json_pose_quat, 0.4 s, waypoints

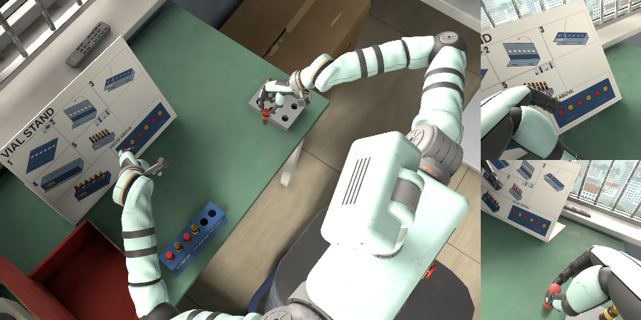R 467 -219 123, -5 48 -87, 100 8 -2, 3, tips 13 28 104, 13 51 105, 5 38 53. L 603 100 151, -5 -47 -88, -100 1 5, 81, tips 13 11 103, 18 -89 104, 3 -89 105. Base. Camera 121 333 1367, 23 -30 -93, -77 -63 1
{"right": {"position": [0.467, -0.219, 0.123], "rotation": [0.190, -0.658, -0.710, -0.164], "gripper": 0.003, "thumb": [0.013, 0.028, 0.104], "index": [0.013, 0.051, 0.105], "middle": [0.005, 0.038, 0.053]}, "left": {"position": [0.603, 0.100, 0.151], "rotation": [0.191, 0.686, -0.685, 0.152], "gripper": 0.081, "thumb": [0.013, 0.011, 0.103], "index": [0.018, -0.089, 0.104], "middle": [0.003, -0.089, 0.105]}, "base": [0.000, 0.000, 0.000]}

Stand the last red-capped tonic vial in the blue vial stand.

{"right": {"position": [0.443, -0.060, 0.121], "rotation": [0.213, -0.557, -0.791, -0.138], "gripper": 0.000, "thumb": [0.014, 0.039, 0.101], "index": [0.015, 0.039, 0.101], "middle": [0.005, 0.038, 0.052]}, "left": {"thumb": [0.013, 0.010, 0.103], "index": [0.018, -0.089, 0.105]}}
